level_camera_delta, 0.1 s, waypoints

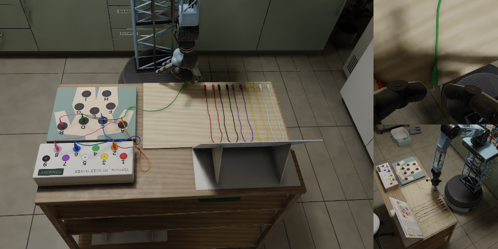R 53 1121 1112, 0 100 0, -90 0 44, 22, tips 0 -24 158, 30 125 157, 0 21 160, -30 123 158. Base. Camera 1970, 5 80 60, 100 -6 0

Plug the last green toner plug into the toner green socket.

R502509501500500500501t500500500i500500500m500500500r500502498 B500500501
